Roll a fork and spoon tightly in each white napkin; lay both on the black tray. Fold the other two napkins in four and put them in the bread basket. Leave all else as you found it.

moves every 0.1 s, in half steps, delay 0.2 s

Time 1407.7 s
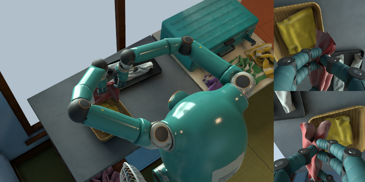C558 R484864490476597501542511410000t500489645i512503646m488503646e567817513 L464864479494599511458487590000t500509645i512496646m488496646e455780403

R465500511506478504500 L475500492504478500500
R465500515506482504500 L474500498504482502500
R464502521506490506500 L469502510506490504500
R462504527505496508500 L464504519508496505500
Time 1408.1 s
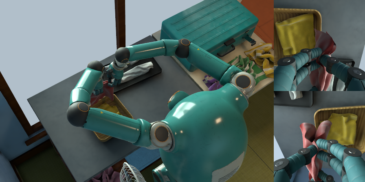C558 R476864492473596499557515419000t500489645i512503646m488503646e564816509 L458864477491599513444485581000t500509645i512496646m488496646e455781400

R460506529505500510500 L460506527508500507500
R462508529505500510500 L459508531508500507500e500502520
R468512526505500510500 L466512529508500507500
R476514520505500510500 L474512524508500507500
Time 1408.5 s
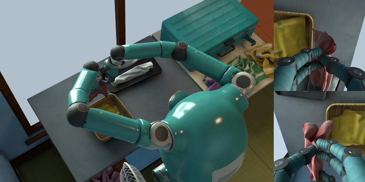C558 R468865497468595501560521422000t500489645i512503646m488503646e560817504 L450865481487598517441479578000t500509645i512496646m488496646e454782400

R487516511 L485516513506500504500
R496522504504500504500 L496522506504500502500
R498530502 L500532502504500502500
R500538504 L500538502
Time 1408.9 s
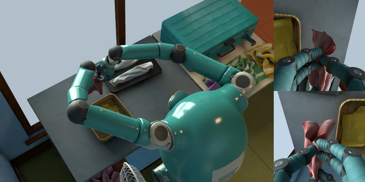C558 R463868501462593504558527423000t500489645i512503646m488503646e559819503 L444867486483596521442473576000t500509645i512496646m488496646e454783404

R500546502 L498544502
R500548500 L498548500
R500544500502500502500e502516500 L500544500
R500532500e502510500 L500532500502500502500
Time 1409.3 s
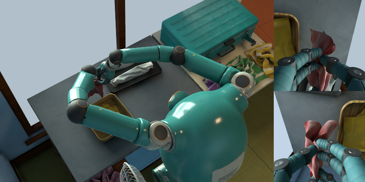C558 R462875502462592505558528424000t500489645i512503646m488503646e559823503 L444875486482596523442471576000t500509645i512496646m488496646e453786406

R500516500e500506500 L500516500
hold
hold
hold
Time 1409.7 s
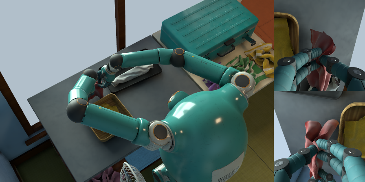C558 R462883502461592506558529424000t500489645i512503646m488503646e559826503 L444882487482595524442470576000t500509645i512496646m488496646e452788408

hold
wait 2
R504502494500500498500 L502502494498500498500
R509504489498500496500 L507504488496500496500
R513504483496500494500 L511506483496500496500
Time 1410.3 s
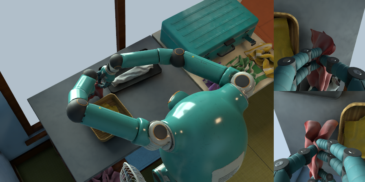C558 R462882502461592506558529424000t500489645i512503646m488503646e559826503 L444882487482595524442470576000t500509645i512496646m488496646e452788408

R516506481497502492500 L516506479496500496500
R516506479499502492500 L516506477494500496500
R516506477497500492500 L516508479494500496500e502494498
R516506479496500494500 L516508479494500496500
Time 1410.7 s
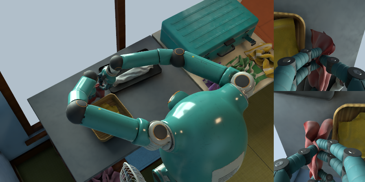C558 R465884499465593504559526423000t500489645i512503646m488503646e559826503 L447883483485597521441474577000t500509645i512496646m488496646e452789406

R516508479496502494500 L516506479494500496500
R516508479498502494500 L516508477494500496500
R514508477498500494500 L516508477494500498500e495508488
R516508477496500494500 L514508479494500498500e493512485
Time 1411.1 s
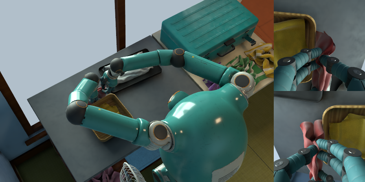C558 R468885494469595503559521422000t500489645i512503646m488503646e559827503 L450885478488598517441479578000t500509645i512496646m488496646e452788405

R516508479496500494500 L516510479496500498500e495512488
R516506479498500494500 L516506481496500498500
R516508479498500494500 L516508479496500496500
R518512477496500494500 L516512477496500496500
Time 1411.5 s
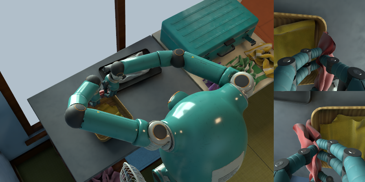C558 R472887489474596501560517422000t500489645i512503646m488503646e560828503 L453887474490599514440483578000t500509645i512496646m488496646e451790402

R516510479496500496500 L516510477496498496500
R514510481498500496500 L514510479496500498500
R514510481498500494500 L514512481496500498500
R516512479 L516512479496500498500
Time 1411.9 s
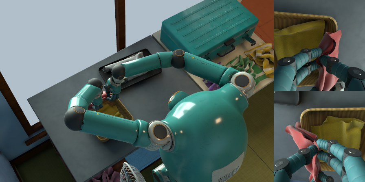C558 R475889484477597499560513421000t500489645i512503646m488503646e560829503 L457889469492599511440487579000t500509645i512496646m488496646e451790400

R516512479498500496500 L514512479496500498500
R514514481498502496500 L514514481496500498500
R514514481496500496500 L514514481496500498500
R514516481496500496500 L514516481496500498500
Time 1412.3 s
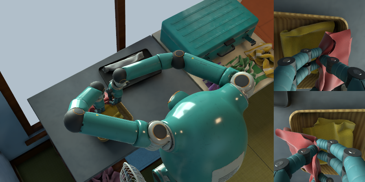C558 R478891480481598499560511421000t500489645i512503646m488503646e560831503 L460891465494599508440490579000t500509645i512496646m488496646e450791399

R513514483498500496500 L514516481498500498500
R514516481498500496500 L513516483498500498500
R513516483498500496500 L513516483496500498500
R511514487 L511514487
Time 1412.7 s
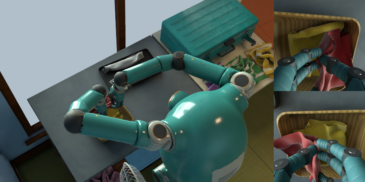C558 R481894476483599497561507421000t500489645i512503646m488503646e560833503 L463894460495600506440492579000t500509645i512496646m488496646e450792398

R507510490500500498500 L507510490498500498500
R504506494 L502506494
hold
L500500500
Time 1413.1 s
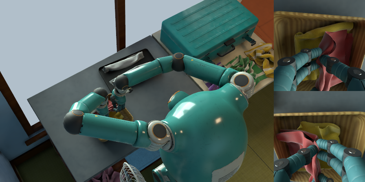C558 R483897473486599496561506421000t500489645i512503646m488503646e561835502 L465897457497600504440495580000t500509645i512496646m488496646e450793398

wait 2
R500502498 L502502498
R502506494498500498500 L504506494
R505510490 L505510490
R507512488 L505512488
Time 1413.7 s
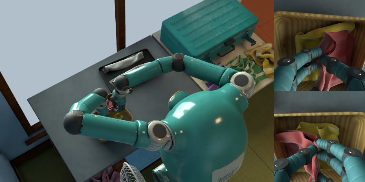C558 R484898473486599496561506421000t500489645i512503646m488503646e561835502 L466898457497600504440495580000t500509645i512496646m488496646e450794398

R507514488 L507514488
R507514488500500498500 L507514488
R507512488 L507514488498500500500
R507512488498502498500 L507512488
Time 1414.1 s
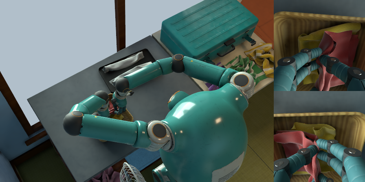C558 R485900470487599495561504421000t500489645i512503646m488503646e561836502 L467900455497600504440495580000t500509645i512496646m488496646e449795397

R507514490 L507512488
R507514490500500498500 L507512488
R507512488 L507514488
R507512488 L507514488e496514494
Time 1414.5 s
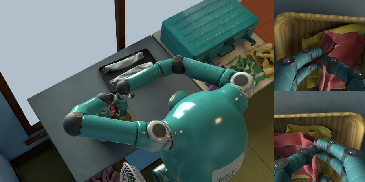C558 R486903468488599495560503420000t500489645i512503646m488503646e561838501 L468903452497600503440496580000t500509645i512496646m488496646e449796397

R507514488500500498500 L507514488e495518490
R507514488e496500496 L507512488e497516492
R507514490502500498500 L507512490
R505510492502500498500 L507512492
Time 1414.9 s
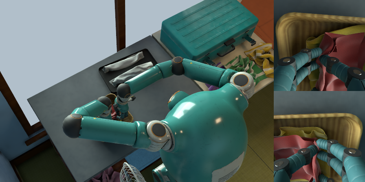C558 R488906465489599495560503420000t500489645i512503646m488503646e561840500 L470906450497600503440496580000t500509645i512496646m488496646e448799396

R507512492502500498500 L505514492
R504510494502500498500 L502510494
hold
hold
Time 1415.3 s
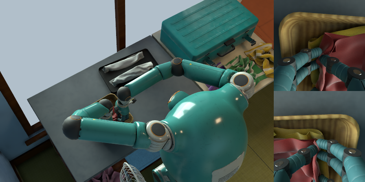C558 R489909464490599497560503420000t500489645i512503646m488503646e560840499 L471909448497600503440496580000t500509645i512496646m488496646e448800396

hold
Rt500522488i500485492m500484491 L500500500498500498500t500478487i500517490m500516491
R500500500498500498500t500511494i500496496m500495496 L502502500t500490494i500505496m500505496
Rt500499499i500508500m500508500 L502502500498500498500t500503499i500492499m500493499
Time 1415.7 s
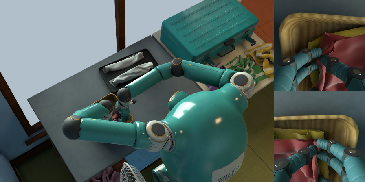C558 R490909463491600497560503420000t500489645i512503646m488503646e560840499 L471909448497600503440496580000t500509645i512496646m488496646e448801396

R500500498498500498500t500494501i500513501m500513501 Lt500508501i500488501m500488501
R502500498498500498500t500493501i500514502m500513501 L500500498496500498500t500510501i500488501m500488501
R502502498i500510502
R500502500498500500500i500503501m500504501 L500500500498500498500t500503500i500497500m500497500
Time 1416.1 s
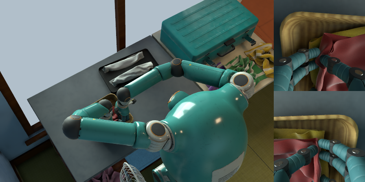C558 R490909463492600496560502420003t500488644i512508645m488508646e560840498 L472909448499600502440498580002t500511644i512491645m488491645e448801396

R500500500m500501500
Ri500499500m500499500
Lt500496499i500504499m500503499
Rt500501501 Lt500492497i500507498m500506498
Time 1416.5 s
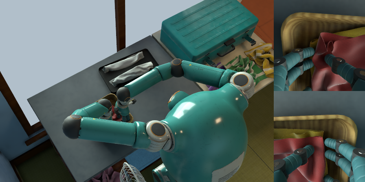C558 R490909463493600495560500420017t500482645i512517647m488517647e560841498 L472909447500600500440500580017t500518645i512483647m488483646e448801397

Rt500501500 Lt500490496i500508497m500508497
Lt500493497i500506498m500506498
Lt500498500i500502500m500502500
Lt500502502i500499501m500499501
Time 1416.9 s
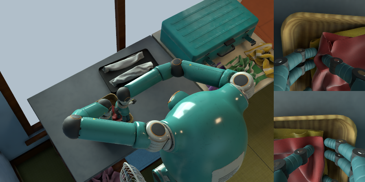C558 R490909463493600495560500420016t500483646i512517647m488516647e560841498 L472909447500600500440500580006t500511643i512489645m488488645e448801397

R500500500498500498500 L500500498498498500500t500504503i500498502m500497502
R502496498494500494500 L502496496492498495500
R502490494489500491500 L502490496489500491500
R502484494485500489500 L502484496485500489500
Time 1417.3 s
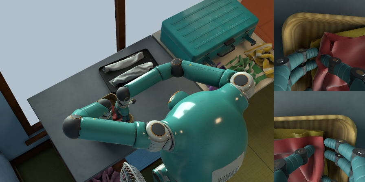C558 R490909463494600494560499420016t500483645i512517647m488516647e560841498 L472909447501600499439501579005t500511644i512490645m488489645e448801397

R504480494485500489500 L504480496483500489500
R504478494489500491500 L506478494489500491500t500504501i500495501m500496501
R504478494 L506480494494500496500
R504486494498500498500 L502486494
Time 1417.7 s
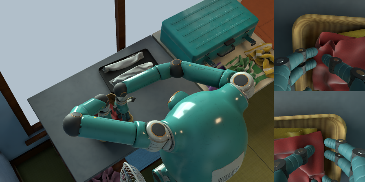C558 R491906461501599484560486421016t500483645i512517647m488516647e559840497 L473906446509599488440515578007t500513645i512489646m488488646e448800399

R502494498 L500494498t500502500i500498500
L500498500
hold
R504492502t500492500i500507500m500508500 L500492500t500504500i500496500m500496500
R510474505502502502500t500484500i500515500m500516500 L502476498502504500500t500504500
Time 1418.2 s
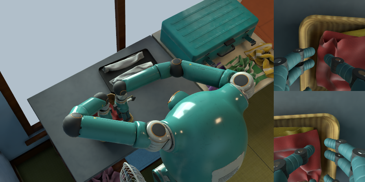C558 R492903461503598482559484421016t500483645i512517647m488516647e559839497 L473903445510599487440516578015t500517645i512484647m488484647e448798398

R519460512502504502500t500479500i500521500m500521500 L502464496504506502500
R529452518504506502500 L504462494504506502500
R538452525 L506468494502506500500
R546456530504504500500t500496500 L508476497
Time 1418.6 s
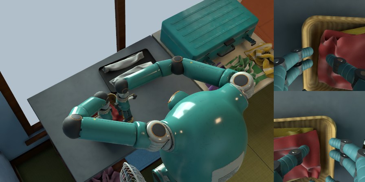C558 R494898462502599483559485420041t500470645i512528647m488528647e561837501 L474899445509599488441515580022t500520645i512481647m488481647e449797394

R554464534504504500500 L510484497500502500500
R559468537504502500500 L512486495502502502500
R561474537504502500500 L514490495502504502500
R563476537 L514494497
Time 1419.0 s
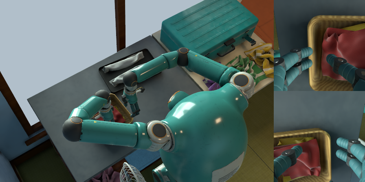C558 R503889468500599486556489418059t500461645i512538647m488537647e568834512 L475893444508599489444514582023t500521645i512480647m488480647e449795391

R563480539502502500500e555486546 L514496497500502500500
R561480539502502500500 L512498499500502500500
R561482537502502498500 L512500499502502500500
R561484535502502498500 L514502497502502500500
